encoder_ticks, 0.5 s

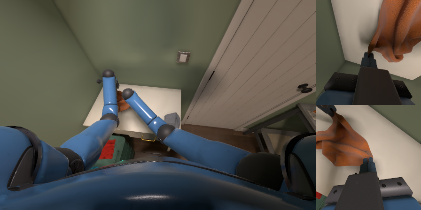R joints -45 36 64 -14 -75 7, 582 217 960, 48 14 -87, 58 -79 19, 4. L joints 12 34 71 -9 -90 -110, 667 379 959, 22 21 -95, -97 13 -20, 4. Torso joints 737. Base. Head 1 58. Camera 98 2 1649, 53 1 -85, 2 -100 0
1532,2462,2779,1883,1200,2126,4,2188,2439,2857,1947,1021,797,4,737,0,0,2048,2064,2708

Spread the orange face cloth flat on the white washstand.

1610,2459,2934,1848,1059,1775,6,2157,2430,3013,2038,980,843,1,737,0,0,2048,2064,2708
